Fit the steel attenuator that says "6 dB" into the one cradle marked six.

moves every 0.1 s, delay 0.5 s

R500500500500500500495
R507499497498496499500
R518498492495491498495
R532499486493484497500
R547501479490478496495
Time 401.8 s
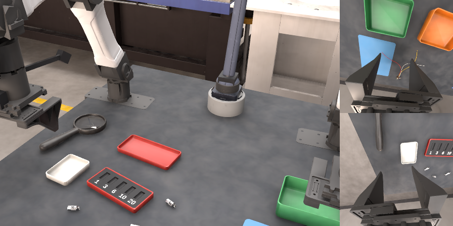C532 R429610421502600502592499460075 L564612363499600501592501461075

R556501475489474495500
R558502473488472495496
R557506472489472494500
R555511472490472494495
R555511470490472494500
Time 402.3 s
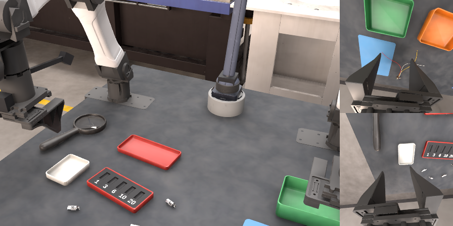C532 R435611418503600500595497469061 L564612363499600501592501461075

R555511468489472494496
R555512467489472494500
R555513466489472494495
R556513465488472494500
R557514466488472494496
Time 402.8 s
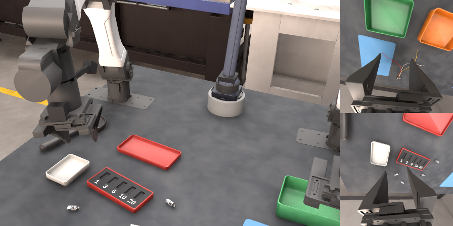C532 R456612409510599491599490503052 L564612363499600501592501461075

R557518468488471494500
R555523470489471494495
R550526471489473494500
R544527472490476495496
R537525475492482496500
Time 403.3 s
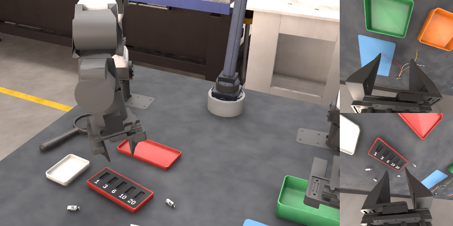C532 R476616399519597485592487536039 L564612363499600501592501461075

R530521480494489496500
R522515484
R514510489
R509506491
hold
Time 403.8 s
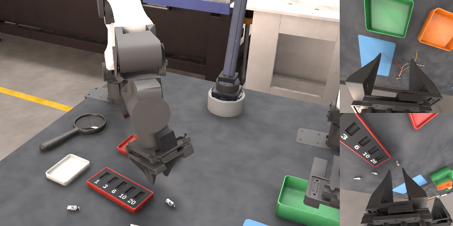C532 R493625392529594484577487562030 L564612363499600501592501461075

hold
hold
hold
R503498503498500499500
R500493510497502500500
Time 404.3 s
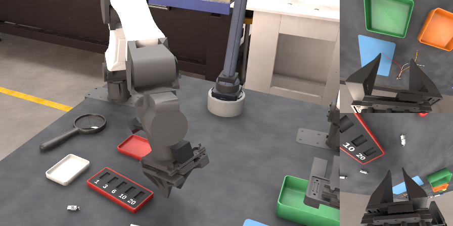C532 R497628389531593482574488566030 L564612363499600501592501461075

R497492519
R495490528497503501500
R495487528495503501500
R496490525494504500500
R498498520
R499507513496503500500
R501517506499502501500
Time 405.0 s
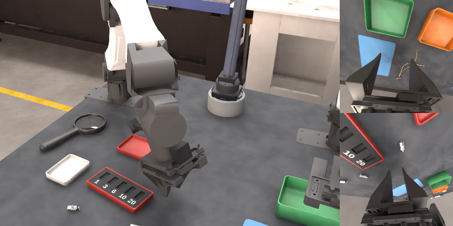C532 R496629393530594483575487565030 L564612363499600501592501461075

R502523502501502502500
R503523499502501503500
R502525499503501503500
R500526502505501503500
R499521502
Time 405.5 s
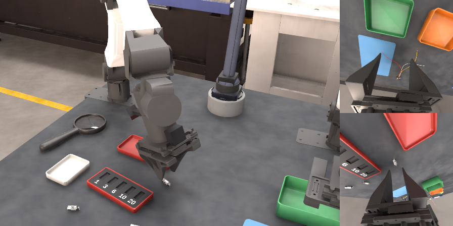C532 R494630404529594482577489563030 L564612363499600501592501461075

R499514501
hold
hold
R500513501
R500511501502500501500
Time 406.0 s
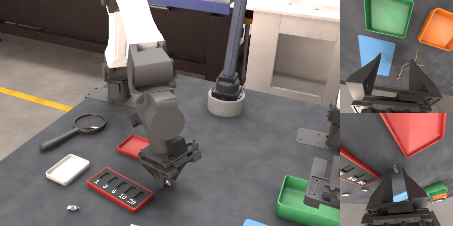C532 R495635404527595483577489563030 L564612363499600501592501461075

R500509501
R500508501501500501500
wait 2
R500508501501500501497
hold
R501508502502500501497
hold
R500508502502500501497
hold
R500508502502500501497
hold
R501508502502500500497
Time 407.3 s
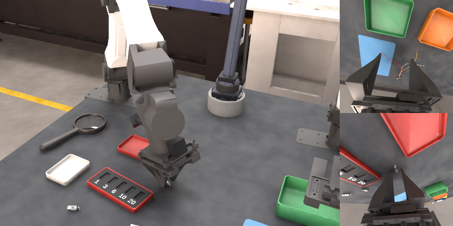C532 R495635404527595483577489563024 L564612363499600501592501461075

hold
R501508502502500500497
hold
R501508502502500501497
hold
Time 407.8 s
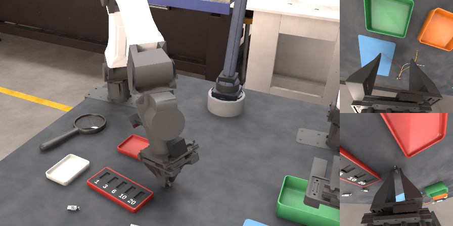C532 R495635404527595483577489563015 L564612363499600501592501461075

R501507502501500501497
hold
hold
hold
R500495499499504501500
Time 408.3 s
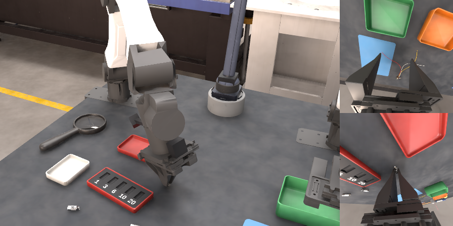C532 R495635404527595483577489563009 L564612363499600501592501461075

R500483498497510501500
R499477497495517501500
R498472497494523502500
R494470496493527502500
R489474496494530502500
R483481496495531502500
